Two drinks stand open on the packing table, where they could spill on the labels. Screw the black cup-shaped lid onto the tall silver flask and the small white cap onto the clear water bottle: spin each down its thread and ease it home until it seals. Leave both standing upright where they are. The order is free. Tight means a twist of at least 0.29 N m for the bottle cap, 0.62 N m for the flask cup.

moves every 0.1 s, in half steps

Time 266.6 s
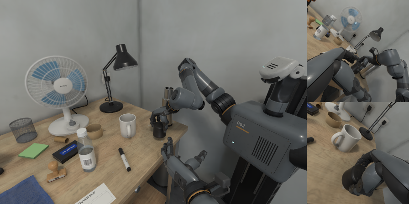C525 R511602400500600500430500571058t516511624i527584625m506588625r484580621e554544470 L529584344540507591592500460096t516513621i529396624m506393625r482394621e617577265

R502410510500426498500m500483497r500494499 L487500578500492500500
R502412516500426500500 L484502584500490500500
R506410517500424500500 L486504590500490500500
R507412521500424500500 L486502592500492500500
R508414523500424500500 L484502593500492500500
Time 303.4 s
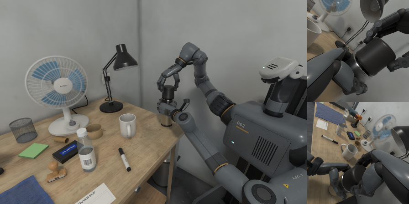C525 R524566434501600499402501482058t511510623i527582625m506587625r485579621e589574497 L523588440518507598598499482044t516491623i526429625m506431625r485425621e578604312

R497502503500520502500t514545487i498477496r500494499
R497502503500516500500
R497502503500514500500
R500500500500498500500t517546487r500494499 L500500500500500500500
hold
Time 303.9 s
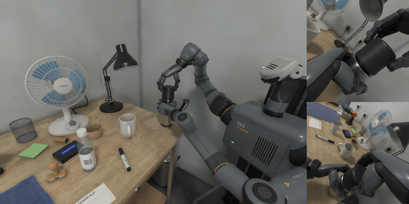C525 R524566434501600499401501488058t511510623i527582625m506587625r485579621e589573497 L523588440521507597598498479044t516491623i526429625m506432625r485426621e578601311

Rt517546487m499484497r500495499
Rr499497500
hold
Rt509527496i499487499m500491499r500498500 Lt502484500i499512498m500506498r500504499
Rt501503500i500499500m500499500r500499500 Lt500499500i500501500m500501500r500501500
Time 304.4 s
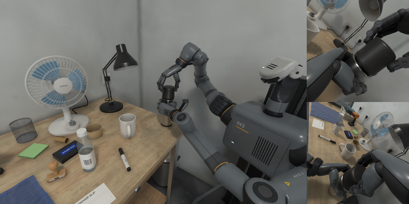C525 R524566434501600499401501486058t514510623i527582625m506586625r485578621e589573497 L523588440522507597598498478044t515491623i526429625m506432625r485426621e578601311

Rt500499500i500501500m500501500r500501500 Lt500501500i500499500m500499500r500499500
Rt500499500i500501500m500502500r500502500 Li500499500m500498500r500498500
Rt501499500i500502500m500502500r500503500 Lt500501500i500499499m500498499r500497500
Rt501499500i500503500m500503500r500503500 Li500499500m500498500r500497500
Rt502492500i501508500m500507500r499509500 Lt501506500i501490499m500488499r499491500
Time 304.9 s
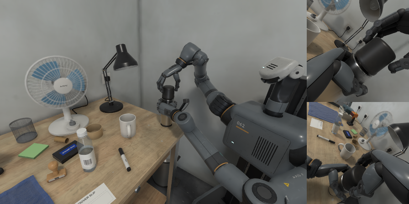C525 R524566434501600499401500488065t513506623i527585625m506589625r484581621e589573497 L523588440520507598598499481051t515495623i526426625m506429625r485422621e578603311

Rt503489500i501514500m500512500r499514500 Lt501512500i502480499m500479499r499486500
Ri501511500r499513500 Lt502516499i502479500m500478500r498483500
R500500500t502497501i500503500m500504500 Lt501515498i502482500m500480500r499485499
Rm500499500 L500500500t501508499i501487499m500483500r499487500
Rt501501500m500497500 Lt500502500i501492499r499492500
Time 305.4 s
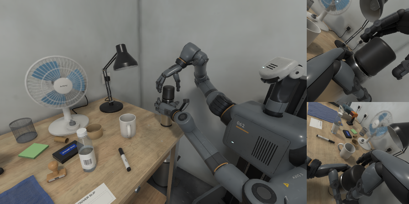C525 R524566434501600499401500489086t516496624i528597625m506600625r483596621e589573497 L523588440519507598598499481096t517514621i529397624m506398625r483400621e578603311

Rm500496500 Lr499493500
hold
R500492500m500499500 L496498484t500498501
R500472500 L492496451
R500456498 L485494417
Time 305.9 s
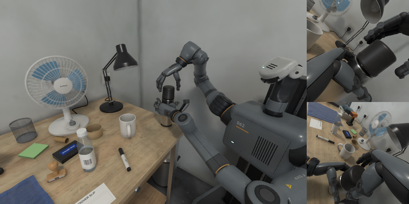C525 R524564435501600498401500489083t517497623i528596625m506596625r483596621e588572497 L522587436519507598598499481096t517512622i529395624m506393625r482393621e579602308

R501446496 L482494397
R501446498 L482492397t500501500
R500452500 L485492409500500500500
R500466502 L490496435
R500482500 L495498470
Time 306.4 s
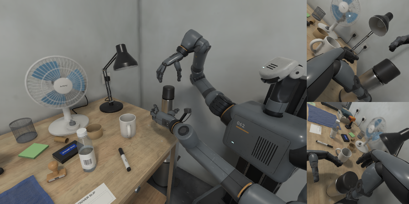C525 R524552434501600499401500489083t517497623i528596625m506596625r483596621e579567494 L518586413518507598598499482096t517513622i529395624m506393624r482393621e586593290

hold
hold
L500500500
hold
hold
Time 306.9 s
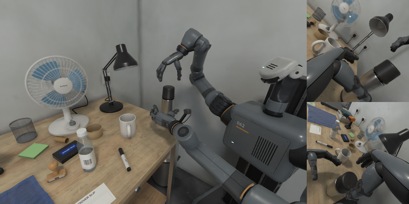C525 R524550434501600499401500489083t517497623i528596625m506596625r483596621e578567494 L518585411519507598598499481096t517513622i529395624m506393624r482393621e587592289

hold
R500500502
hold
hold
hold
hold
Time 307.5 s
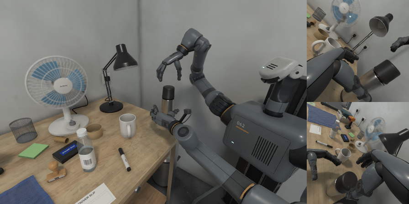C525 R524550434501600499401500489083t517497623i528596625m506596625r483596621e578567494 L518585411519507598598499481096t517513622i529395624m506393624r482393621e587593289

hold
hold
hold
hold
hold
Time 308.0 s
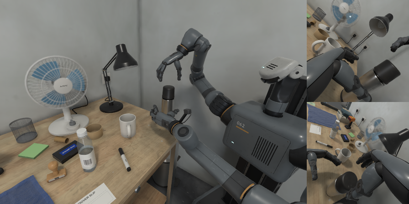C525 R524550434501600499401500489083t517497623i528596625m506596625r483596621e578567494 L518586411519507598598499481096t517513622i529395624m506393624r482393621e587593289

done
